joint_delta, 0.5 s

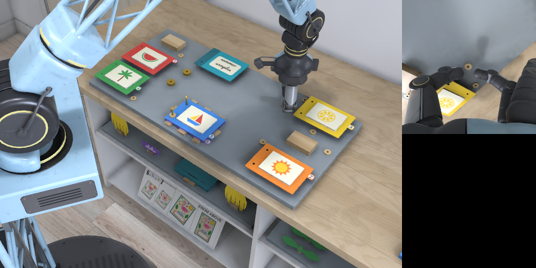R joints -2 46 14 101 -12 33 -47, 724 156 40, 1 6 -100, 36 93 6, 20, tips 0 -23 158, 30 123 158, 0 21 160, -30 125 157. Torso joints 510. Camera 183 -741 973, 21 66 -72, 95 -31 0

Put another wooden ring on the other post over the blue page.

R494505494504497486507501t500499500i500502498m500499500r500500500
